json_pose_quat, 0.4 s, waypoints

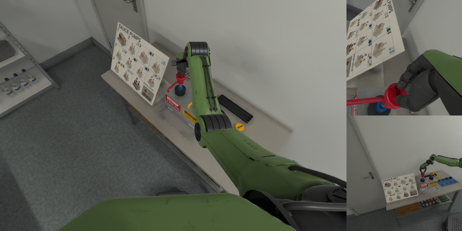R 692 -67 294, -1 2 -100, 98 19 0, 12, tips 15 33 124, 23 60 126, 7 61 126, -10 40 66. Base. Camera 118 -3 878, 50 -2 -87, -4 -100 0
{"arm": {"position": [0.692, -0.067, 0.294], "rotation": [0.009, -0.636, -0.771, -0.006], "gripper": 0.012, "thumb": [0.015, 0.033, 0.124], "index": [0.023, 0.060, 0.126], "middle": [0.007, 0.061, 0.126], "ring": [-0.010, 0.040, 0.066]}, "base": [0.000, 0.000, 0.000]}

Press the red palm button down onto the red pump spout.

{"arm": {"position": [0.695, -0.067, 0.294], "rotation": [0.007, -0.636, -0.772, -0.007]}}
